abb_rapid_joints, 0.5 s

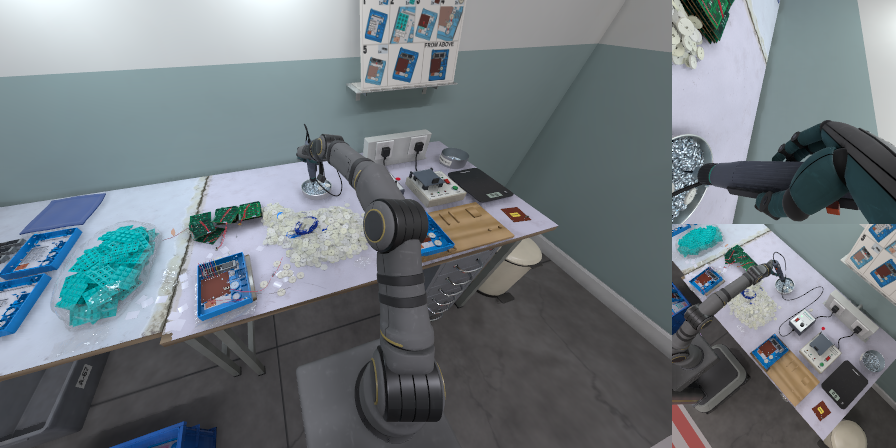R joints 17 40 27 60 -3 23 -67, 733 8 169, 61 -33 -72, 62 77 17, 31, tips 13 15 105, 20 58 105, 6 58 106. Torso joints 339. Base. Head -17 45. Camera 18 135 573, 67 -21 -71, -29 -96 0
MoveAbsJ [17.2,40.5,27.3,59.7,-2.5,22.7,-66.6], vmax, fine, tool0;
g_MoveTo 30.5;
Set_thumb [13.3,15.3,104.8];
Set_index [20.3,58.4,105.4];
Set_middle [5.9,58.3,105.7];
Set_torso [338.7];
Set_base [0.0,0.0,0.0];
Set_head [-17.1,45.1];

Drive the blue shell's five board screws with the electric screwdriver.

MoveAbsJ [17.3,39.8,27.3,60.9,-2.4,22.1,-66.4], vmax, fine, tool0;
g_MoveTo 15.9;
Set_thumb [13.7,35.6,100.2];
Set_index [18.6,48.4,102.9];
Set_middle [5.5,47.8,101.9];
